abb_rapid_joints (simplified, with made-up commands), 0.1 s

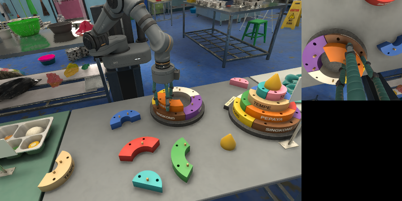R joints 37 -82 45 94 -13 47 0, 473 189 82, 0 0 -100, 54 -84 0, 67. Torso joints 776. Base. Camera 1134 49 582, -81 9 -57, 18 98 -10
MoveAbsJ [37.4,-82.0,45.1,94.4,-12.6,47.5,0.0], v10, fine, tool0;
g_MoveTo 67.0;
Set_torso [776.2];
Set_base [0.0,0.0,0.0];

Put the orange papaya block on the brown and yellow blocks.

MoveAbsJ [37.4,-82.2,45.1,94.4,-12.9,47.4,0.4], v10, fine, tool0;
g_MoveTo 80.5;
Set_base [0.0,-0.1,0.0];
